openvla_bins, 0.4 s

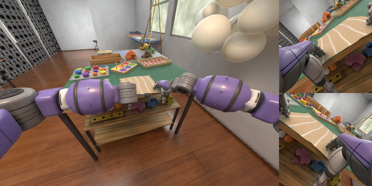R 122 9 589, -10 62 77, -35 -75 56, 96, tips 15 -12 123, 21 106 124, 4 109 125, -12 107 121. L -68 40 548, -7 62 78, 26 77 -59, 96, tips 15 12 123, 21 -106 124, 4 -109 125, -12 -106 122. Base. Head 0 37. Camera 360, 0 -80 -60

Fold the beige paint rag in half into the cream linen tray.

131 134 121 128 128 128 255 128 128 128 128 128 128 128 125 128 128 128 128 132 136 118 128 128 128 238 128 128 128 128 128 128 128 130 128 128 128 128 128 128 128 128 128
